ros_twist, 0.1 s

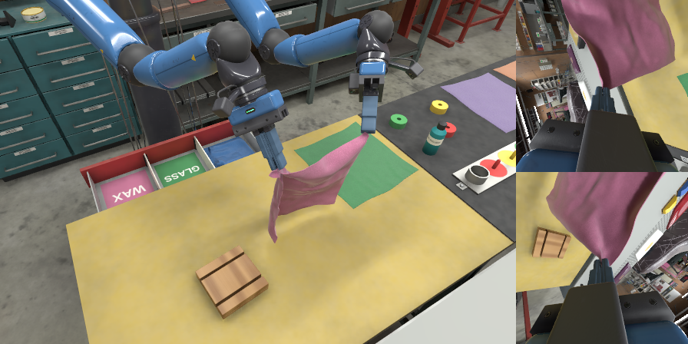R 771 55 1117, 63 10 -77, 49 71 50, 2. L 768 276 1114, 67 -49 -55, -31 49 -81, 1. Base. Camera 1144 -189 1564, -60 33 -73, 47 88 0

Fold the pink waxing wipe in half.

right_twist: {linear: {x: -0.032, y: -0.005, z: -0.101}, angular: {x: -0.01, y: -0.06, z: -0.01}}
right_gripper: {position: 0.004}
left_twist: {linear: {x: -0.033, y: -0.003, z: -0.103}, angular: {x: 0.00, y: 0.18, z: -0.02}}
left_gripper: {position: 0.000}
cmd_vel: {linear: {x: 0.000, y: 0.000}, angular: {z: 0.00}}
